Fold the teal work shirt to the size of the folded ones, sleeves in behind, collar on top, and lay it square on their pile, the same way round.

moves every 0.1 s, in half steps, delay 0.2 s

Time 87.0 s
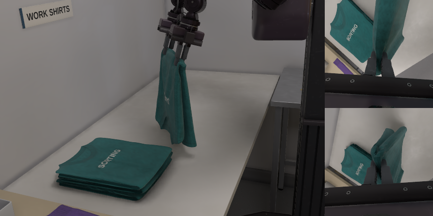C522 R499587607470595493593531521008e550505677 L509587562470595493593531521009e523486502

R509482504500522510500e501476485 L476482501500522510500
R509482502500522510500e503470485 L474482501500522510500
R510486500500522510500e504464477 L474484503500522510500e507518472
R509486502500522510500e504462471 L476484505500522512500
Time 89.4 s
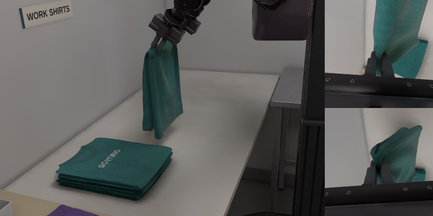C522 R504576608447582522576557468008e554478652 L487576565447582522576557468008e532501479

R504498501
hold
hold
hold
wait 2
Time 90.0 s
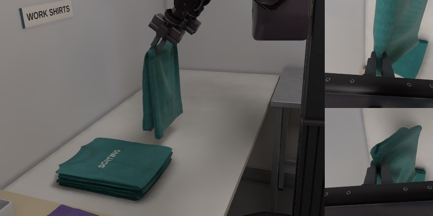C522 R504576608447582522576557468008e554478652 L487576565447582522576557468008e532501479

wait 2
B500503500
B501510500
B503519500
L501498496 B504528500
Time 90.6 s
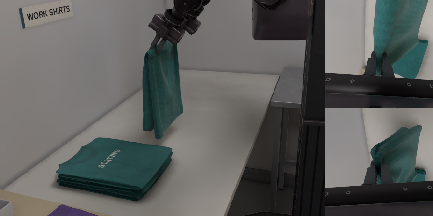C522 R504576608447582522576557468008e554478652 L487576565447582522576557468008e532501479

L498500492 B505536500
B506543500
B507548500
B507551500
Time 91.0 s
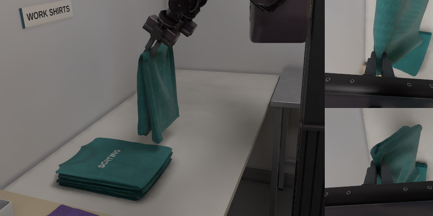C522 R500576598447582522576557468008e549478641 L482575556447582521576557468008e527501469

B507552500
B507552500
B507550500
B507546500
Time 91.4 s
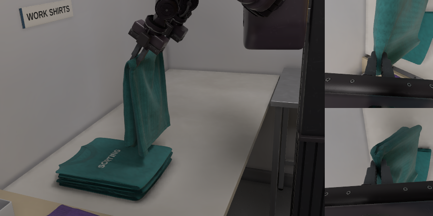C522 R489576574447582522576557468008e540478621 L471576531447582522576557468008e518501448

B506541500
B505534500
B503527500
B502518500
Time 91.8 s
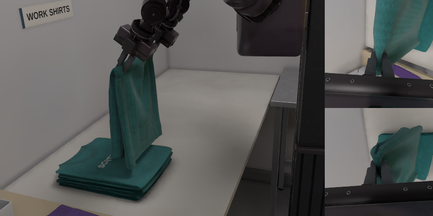C522 R480576555447582522576557468008e531478602 L463576513447582522576557468008e509501429

B501508500
hold
hold
hold
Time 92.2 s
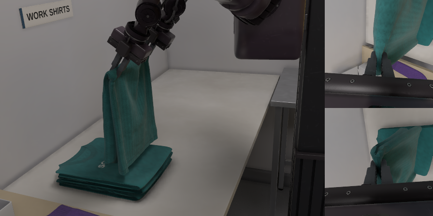C522 R478576549447582522576557469008e528478595 L460576507447582522576557468008e505501422

hold
hold
hold
hold
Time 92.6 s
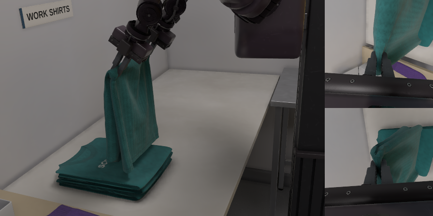C522 R478576550447582522576557468008e528478594 L461576508447582522576557468008e506501422

hold
hold
hold
hold
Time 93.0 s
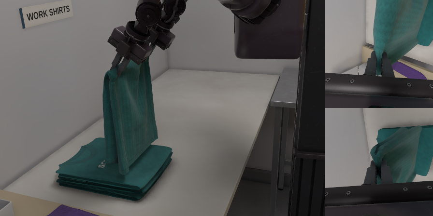C522 R478576550447582522576557468008e528478594 L461576507447582522576557468008e506501421

hold
hold
hold
hold
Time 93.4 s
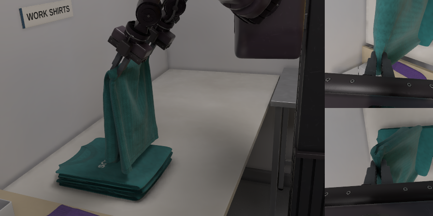C522 R478576550447582522576557468008e528478594 L461576507447582522576557468008e506501421

hold
hold
hold
hold
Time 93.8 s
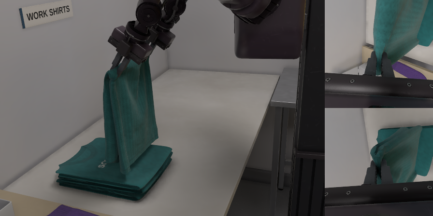C522 R478576550447582522576557468008e528478594 L461576508447582522576557468008e506501422

hold
hold
hold
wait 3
R500498502e501496496 L498498502
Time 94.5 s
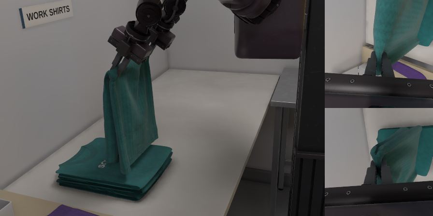C522 R478576550447582522576557468008e528478594 L461576508447582522576557468008e506501421

R495498503e505492493 L493498504
R489498506 L489498504
R484498509 L483498507
R478498511 L478498511
R474500511 L474498513
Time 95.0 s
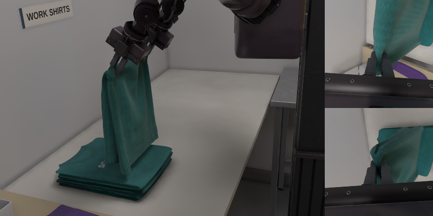C522 R476576550447582522576557469008e529477594 L459576508447582522576557468008e505501422

R470498512 L470498512500500502500
R466498513 L466496513
R462498514 L462496516
R458498516e496506501 L460498516
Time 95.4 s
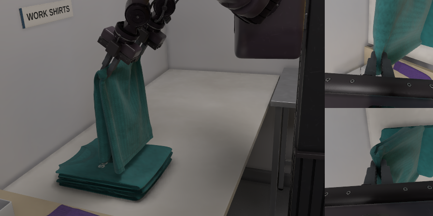C522 R470576552447582522576557468008e528479595 L452576510447582522576557468008e503501425

R457498519 L456496517e483490526
R455496517 L456496517
R455498517 L455496517
R453498520 L453498518
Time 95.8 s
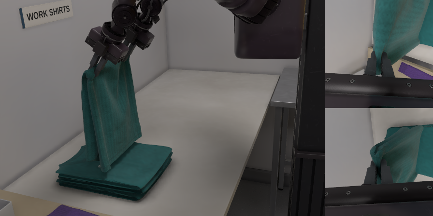C522 R460576556447582522576557468008e527480596 L442576513447582522576557468008e499499429

R451498520 L451498520
R449498518 L451498520
R449498520 L451496518e479496537
R451498520 L451496518e479496539
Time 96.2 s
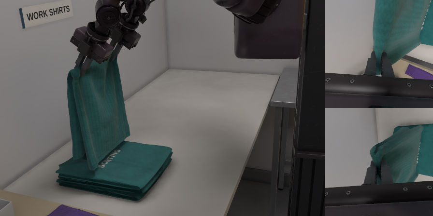C522 R450576559447582522576557468008e525483596 L432576516447582522576557468008e495499435

R451498520 L451498520e480498541
R453498518500498502500 L453498520
R455500519 L455500517
R455500519e486520482 L455500517500498502500
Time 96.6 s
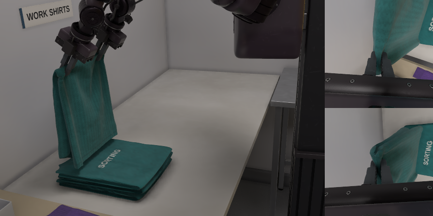C522 R436576564447582522576557468008e522487595 L419576521447582522576557468008e491498443

R456502517 L456502517
R458500516 L461500518
R464502515e482536489 L465500517
R466502515e482542493 L466500515
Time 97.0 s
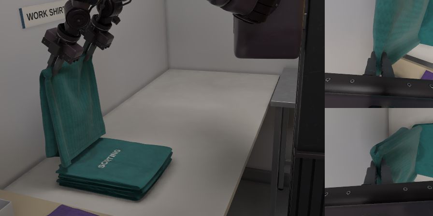C522 R425577567447582522576557469008e520490592 L408577525447582521576558469008e487499450

R470502514e482542491 L470502512
R474500513 L474500511
R480500510 L480500510
R484500509 L483500507
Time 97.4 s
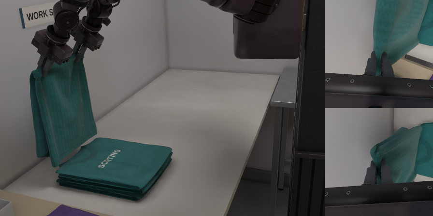C522 R417578570447582522576557469008e516497591 L400578528447582521576558469008e485501457

R489500506e490530490 L489498506
R495498505e491528494 L495498505
R499498506 L499498504
hold
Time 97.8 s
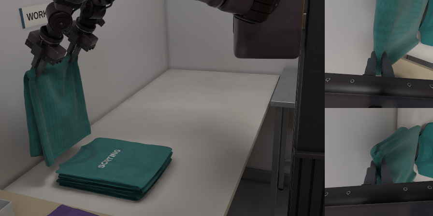C522 R412578572447582522576558470008e515501589 L395578529446582522576558469008e483503461

hold
R506498501
hold
hold
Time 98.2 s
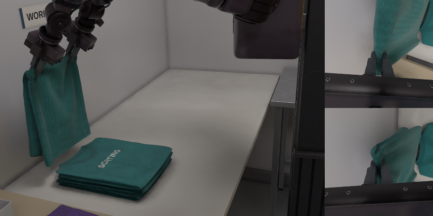C522 R411578572447582522576558469008e515503589 L394578530446582522576558469008e483503462

hold
hold
hold
hold
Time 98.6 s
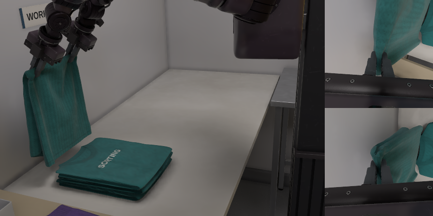C522 R411578572447582522576558469008e515503589 L394578530446582522576558469008e483503462

hold
hold
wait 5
R507508503 L506508501500500498500
R509516504 L507516503
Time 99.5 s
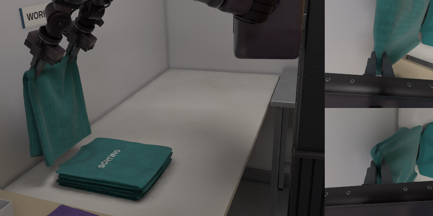C522 R411578572447582522576558469008e515503589 L394578530446582521576558469008e483503462

R509520504 L509520502
R511522502 L511520502
R514522499 L512520500
R518520498 L516520497
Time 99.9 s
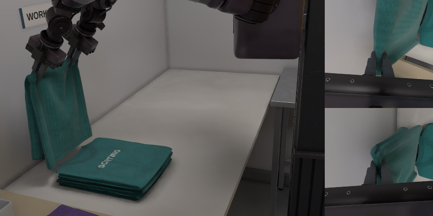C522 R412581573447582522576558469008e514504590 L395582530447582521576557470008e483504463

R522518496 L521520494
R525518495 L525518493e499504496
R529520492e494522511 L527518493
R529520492 L529518492
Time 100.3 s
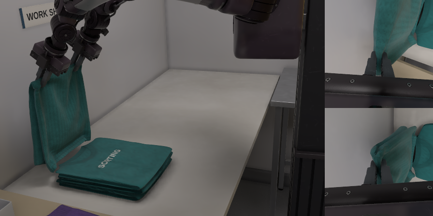C522 R415587572447582522576558469008e514505592 L398587529447582521576557470008e483506460

R529524494 L529522490
R529522492 L529522490
R529524490 L529524490
R531524490 L529524490
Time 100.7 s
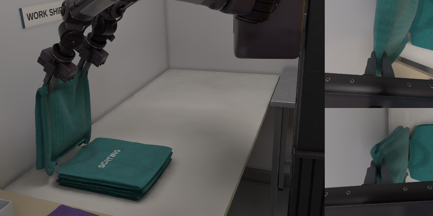C522 R421592570446582522576558469008e514507596 L403592527447582521576557469008e483507456

R531524490 L531524492
R531524492 L533524491e500528482
R533526491 L533524489
R533526491 L532526487
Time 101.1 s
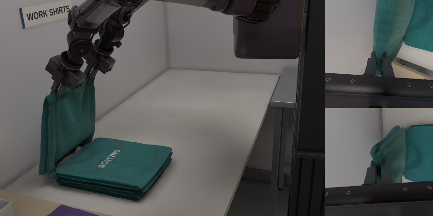C522 R426597567447582522576558469008e514509597 L408597525447582521576557470008e484509452

R533526489 L533526489500502502500
R535526489 L535526489
R535526489500500502500 L535526489500500502500
R535528489 L533526489
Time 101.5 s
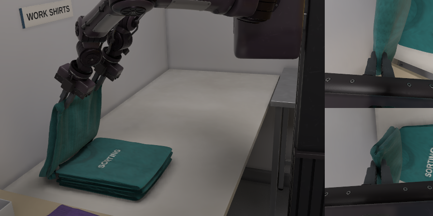C522 R433604564447582522576558469008e514511599 L416604522447582522576558469008e485513447

R535528489e496512493 L532528487
R535528489 L535528489500502502500
R534526487500500502500 L536528489
R535528489 L534526487500500502500e506530480
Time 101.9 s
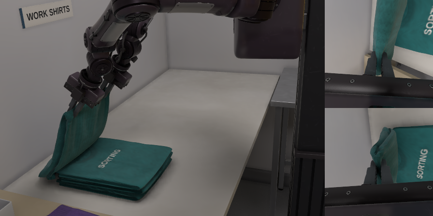C522 R439610562446581522575558470008e514513599 L422610519446581522576558470008e486516443

R535528489500502502500 L534528487e505530483
R535528489 L535528489500500502500e502518489
R535528489500500502500 L535528489
R535528489 L535528489
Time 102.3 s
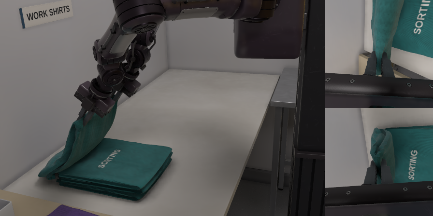C522 R446617559445581522575559470008e513516597 L429617516445581522575559470008e488521438

R535530489500500502500 L535528489500500502500e509526486
R535530489 L534528487e513532483
R532528487501500504500 L532528487501502504500
R532528487 L533528489
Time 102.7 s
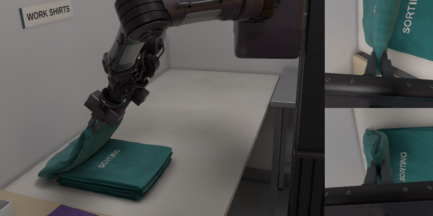C522 R453623556445580523574560470008e512521596 L436623514445580522575560470008e490525435

R533530489 L533528491e509524492
R533530491500502502500 L533528489500500502500e512528489
R531528492501502504500e502540500 L531528490501500504500e510526490
R531526490e504542501 L531526490e508520490
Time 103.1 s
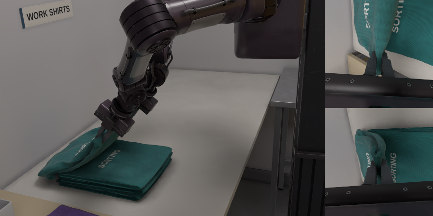C522 R460630553443579523574561471008e512526593 L443630511444579523573561470008e493530431

R531526490500500502500 L533526489e511522492
R531524490501500504500 L533526489500500502500e514524487
R531524490e505534495 L531524490501500504500e512524489
R533524489500500502500e509542502 L531522490e512522489
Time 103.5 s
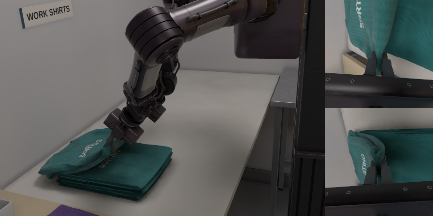C522 R467637551442578524572563471008e512533592 L450637508442578523573562471008e496535429

R531522490500500502500e508536498 L529520490500502502500e514522489
R529520490 L529520490501502504500
R529520490500500502500 L531520490
R531518490501500504500e509532494 L531518490500500502500e509516496
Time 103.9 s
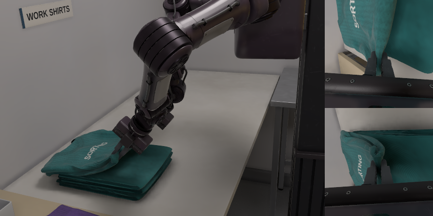C522 R473643548441577524571564471008e514541591 L456643505441577524571564471008e499540426

R531516490e513538502 L529516490500500502500e515520493
R529516490e510532498 L529516492e511518496
R527516493500500502500 L527514493500500502500e513518493
R527514493 L527514491e515518493
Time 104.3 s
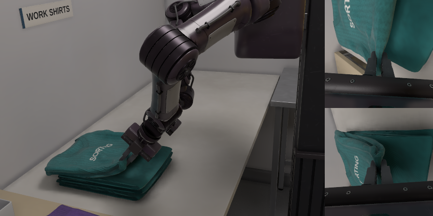C522 R479647546440576524570565472008e516548590 L462647503440576524571565471008e502543424

R525512491 L527512491500500502500e511514496
R525512491500500502500e511528496 L525510491
R523510493e515532501 L523510493500502502500
R523510493500502502500e513528502 L521510494
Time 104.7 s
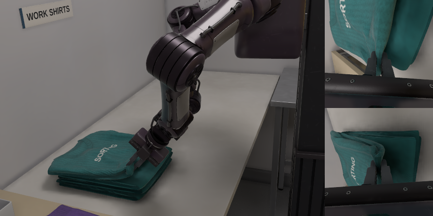C522 R484651543439575524570566472008e517552588 L467650501439575524570566472008e505547423

R521508494e512524500 L521510494500500502500e512514498
R519508494500500502500e511520502 L519508494e513516495
Le507508496
hold
